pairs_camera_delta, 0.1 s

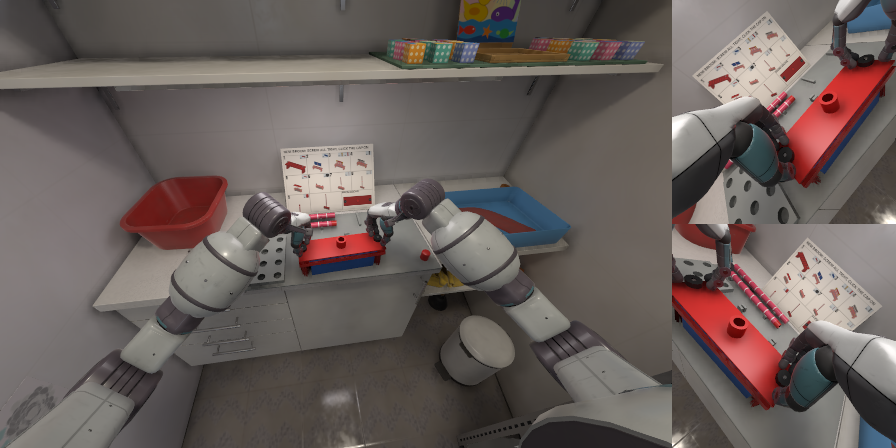R 148 43 784, 2 75 67, -49 -57 66, 35, tips 22 30 153, 30 86 155, 6 86 154. L -114 73 749, 0 75 66, -21 65 -73, 35, tips 22 -30 153, 30 -86 155, 6 -86 154. Base. Head -8 42. Camera 1551, 0 -74 -67

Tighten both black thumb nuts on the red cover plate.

R: position x=+1 y=-1 z=+1 rotation rx=-0.5 ry=-18.1 rz=-15.0 grip=-1 thumb thumb_x=-1 thumb_y=+0 thumb_z=+0 index index_x=-1 index_y=+1 index_z=+0 middle middle_x=+0 middle_y=+0 middle_z=+0 | L: position x=+0 y=+0 z=+0 rotation rx=+0.0 ry=-21.9 rz=-19.1 thumb thumb_x=+0 thumb_y=+0 thumb_z=+0 index index_x=+0 index_y=+0 index_z=+0 middle middle_x=+0 middle_y=+0 middle_z=+0 | base forward=+0 left=+0 turn_left=+0.0
